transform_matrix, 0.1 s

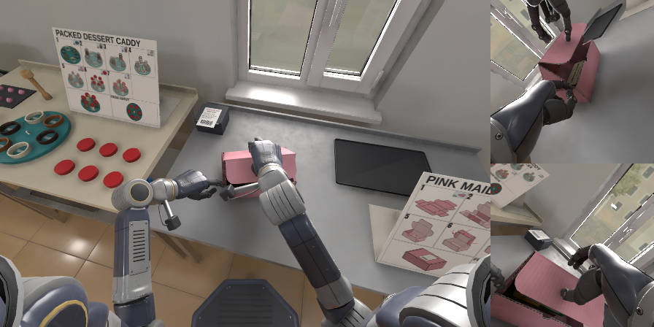R 466 -30 948, 47 6 -88, 87 10 48, 47, tips 14 15 124, 24 77 125, 7 77 125, -10 40 66, -22 39 60. L 410 127 835, 14 -16 -98, -65 73 -22, 0, tips 33 -78 95, 28 -110 122, 6 -40 64, -10 -37 58, -22 -37 54. Base. Head 0 54. Camera 102 0 1432, 59 0 -81, 0 -100 0
right matrix: -0.118 0.873 0.473 0.466 0.993 0.103 0.058 -0.030 0.002 0.477 -0.879 0.948; gripper: 0.047; thumb: 0.014 0.015 0.124; index: 0.024 0.077 0.125; middle: 0.007 0.077 0.125; ring: -0.010 0.040 0.066; little: -0.022 0.039 0.060
left matrix: -0.750 -0.645 0.145 0.410 -0.661 0.732 -0.163 0.127 -0.001 -0.218 -0.976 0.835; gripper: 0.000; thumb: 0.033 -0.078 0.095; index: 0.028 -0.110 0.122; middle: 0.006 -0.040 0.064; ring: -0.010 -0.037 0.058; little: -0.022 -0.037 0.054
base: 0.000 0.000 0.000
head: -0.001 0.942

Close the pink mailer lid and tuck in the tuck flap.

right matrix: -0.117 0.849 0.515 0.472 0.993 0.100 0.061 -0.030 0.000 0.518 -0.855 0.928; gripper: 0.048; thumb: 0.014 0.013 0.125; little: -0.021 0.039 0.060
left matrix: -0.749 -0.653 0.118 0.409 -0.663 0.737 -0.133 0.128 0.000 -0.178 -0.984 0.826; index: 0.027 -0.099 0.125; middle: 0.005 -0.040 0.064; little: -0.022 -0.038 0.055
